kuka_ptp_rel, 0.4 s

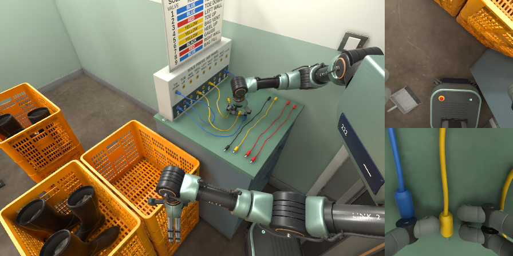R joints -10 51 101 36 -98 29, 346 -521 4, -15 -25 -96, 93 -36 -5, 17, tips 0 -18 130, 12 16 130, -12 17 131. L joints 43 -17 55 -12 -100 100, 615 83 55, 0 0 -100, 0 -100 0, 126, tips 0 75 145, 12 -74 147, -12 -74 147. Torso joints 779. Base. Camera 528 387 823, 6 -69 -72, -100 -7 -2

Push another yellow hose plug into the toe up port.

R: PTP_REL {A1 -0.04, A2 0.12, A3 0.23, A4 0.12, A5 -0.12, A6 0.17}
R: GRIP(6.6)
R: SET_thumb({thumb_x 0.0, thumb_y 5.9, thumb_z 0.1})
R: SET_index({index_x 0.0, index_y -4.9, index_z 0.0})
R: SET_middle({middle_x 0.0, middle_y -5.3, middle_z -0.1})
L: PTP_REL {A1 -0.02, A2 0.00, A3 0.06, A4 0.00, A5 -0.03, A6 -0.01}
